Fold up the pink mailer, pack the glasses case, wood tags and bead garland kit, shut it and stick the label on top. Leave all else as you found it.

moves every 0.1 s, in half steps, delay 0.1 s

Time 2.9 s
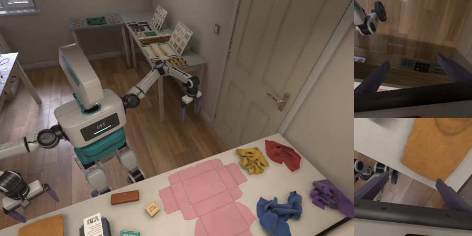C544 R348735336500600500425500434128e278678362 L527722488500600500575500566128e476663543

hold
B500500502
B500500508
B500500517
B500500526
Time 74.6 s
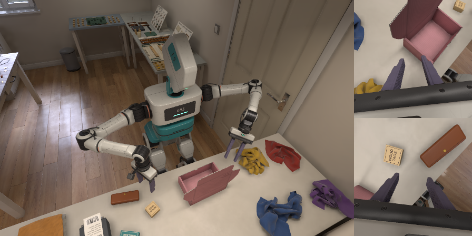C544 R463740369500600496426503567076e394682400 L582729405463579451408478533045e630678510

R393510479506572500500 L541468459456558514500e505556469
R398518480506570500500 L537466447455558515500e498542429
R429536485503550500500 L531470444459554514500e491532408
R467556494501522501500 L528472447462548511500e482524394
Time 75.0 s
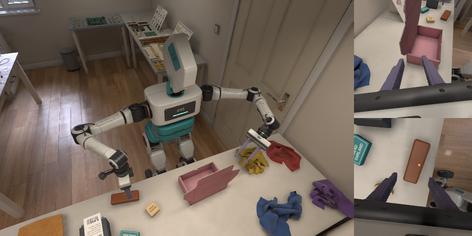C544 R440742364501600499472501596085e382686412 L592721397433556451434486574048e631691505

R491552497 L523478461472536509500e478514410
R500528500 L511490483486516503503
L501498496
L500500500499500499500
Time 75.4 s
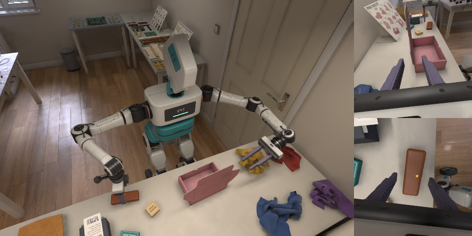C544 R436751363500600500481500598085e381689415 L596717389418542461457499590048e628694487

hold
hold
hold
hold
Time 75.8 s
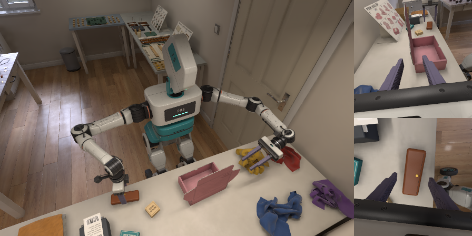C544 R436751363500600500481500598085e381689415 L596717389418542461457500590051e628694487

L500500500
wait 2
R497528500
R497554500500500500490
R496558502
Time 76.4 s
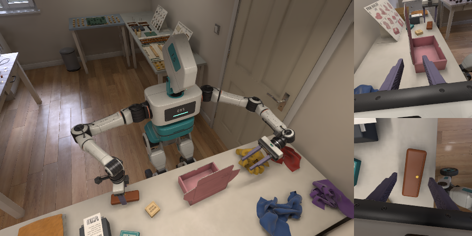C544 R436755363500600500481500598085e381689415 L596717390418542461457500590051e628694487

R497546500
R500526500
hold
hold
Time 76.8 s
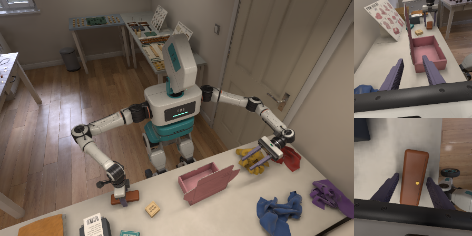C544 R435763363500600500481500598075e380690415 L596717389418542461457500590051e628694487

R500500500500500500474
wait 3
R500500500500500500492
hold
hold
R500462500
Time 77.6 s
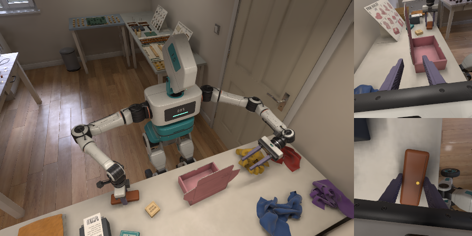C544 R435763364500600500481500598055e380690415 L596717389418542461457500590051e628694487

R504422501
R527402506500498500500
R554404513500496500500e525474468
R588434520500494500500e541464451
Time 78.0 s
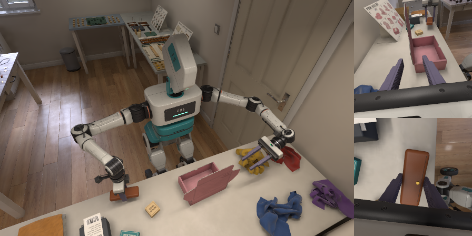C544 R438750364501600500481500598055e381689414 L596717390418542461457500590051e628694487

R615468527500492500500e558466436
R627488529500490500500
R630492532500490500500
R630490532501492499500
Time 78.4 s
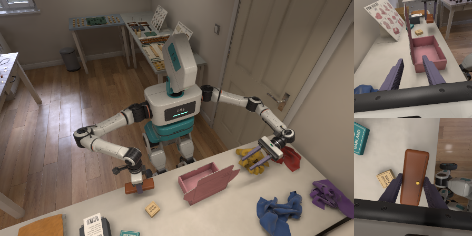C544 R464740370499600499474500597055e398680397 L596717389418542461457500590051e628694487

R629490529501492499500
R629490529500490497500e606474449
R629490529500490497500e611472459
R629490529500492497500e617478467
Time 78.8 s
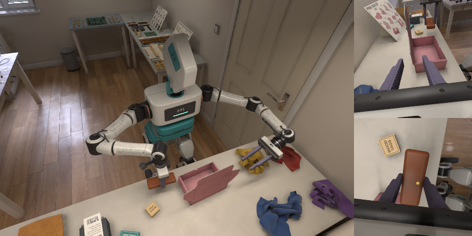C544 R488738376499600500468500595055e415676388 L596717389418542461457500590051e628694487

R628490531500492497500e621482477
R628490531499490499500e621484489
R628490528499490499500e623488498
R627500527500492497500e620498507
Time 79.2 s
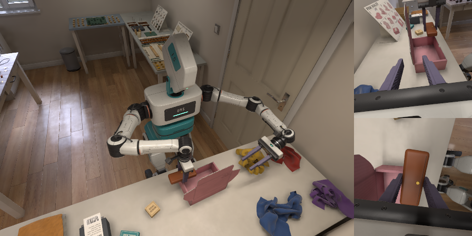C544 R516736383499600500462500593055e442672383 L596717389418542461457500590051e628694487

R617516525500492497500e608506514
R574552515
R530584504
R506596497
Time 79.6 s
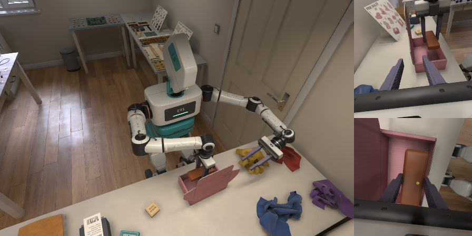C544 R539740389499600500457499590055e465673385 L596717390418542461457500590051e628694487

R500590497
R500570497
R499550499499498499510
R500526500499498499506
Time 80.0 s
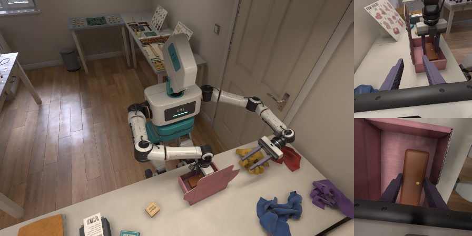C544 R540760389500600500457500590055e466684383 L596717389418542461457500590051e628694487

R499508499500500500500
hold
R500500500
hold
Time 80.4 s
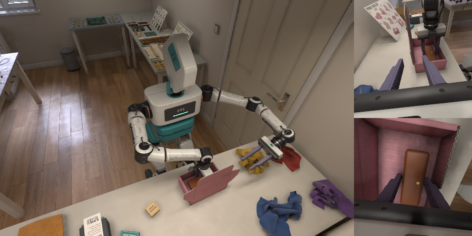C544 R540762389500600500457500590061e466684383 L596717389418542461457500590051e628694487

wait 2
R500460500
R500418500
R497388497
R486384492500498503505
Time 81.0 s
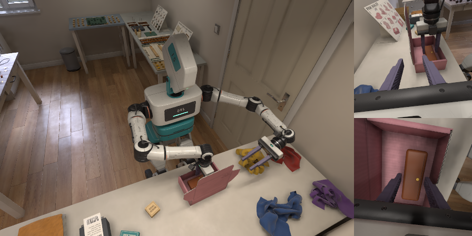C544 R540751389500600500457501590061e465677384 L596717389418542461457500590051e628694487

R445422467495492509500
R402470443489486514511e439470494
R379498429488484519500
R378504428486482520516
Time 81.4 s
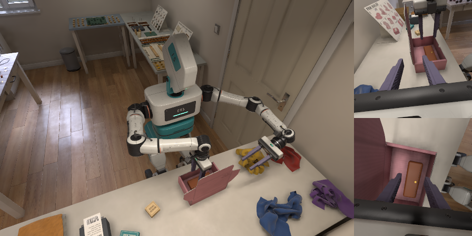C544 R529737382495600495452502587061e457671384 L596717390418542461457500590051e628694487

R379506427488482522500
R379506427488484522506
R379506427488484519500
R381506428488482519505
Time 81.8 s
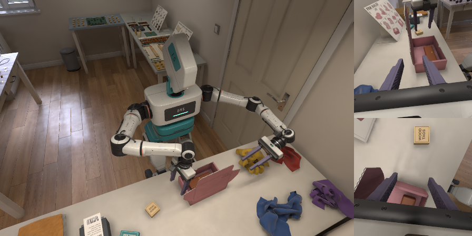C544 R499738364481597483439502579083e435671384 L596717389418542461457500590051e628694487

R387514431488484519500e430504513
R398528439488486519500
R437548462492490512500
R476562485
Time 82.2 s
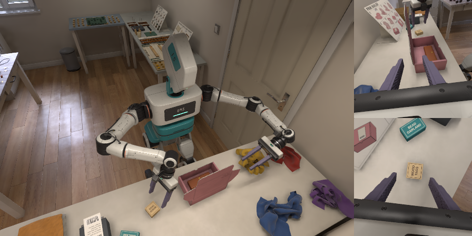C544 R478741351473592473431501572088e423673386 L596717389418542461457500590051e628694487

R497544497
hold
hold
hold
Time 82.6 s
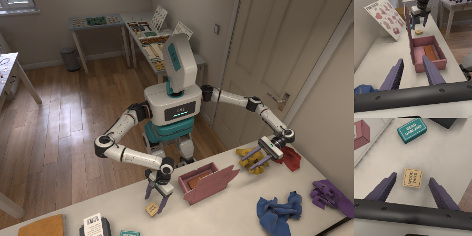C544 R475750349472591471429500571088e422676385 L596717389418542461457500590051e628694487

R500500500
hold
R499514499500500500497
R494540497
R494556497
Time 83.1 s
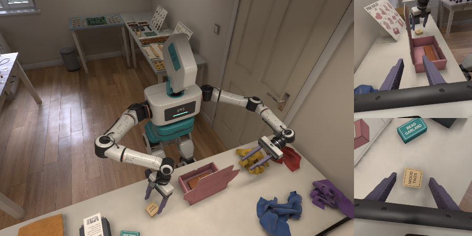C544 R475754349472592471429500571088e422678385 L596717390418542461457500590051e628694487

R496554499
R500536500500500500493
R500516500
hold
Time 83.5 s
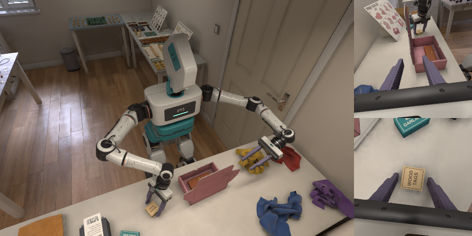C544 R474762349471591471429500571078e422682384 L596717389418542461457500590051e628694487

hold
R500500500500500500474
hold
hold
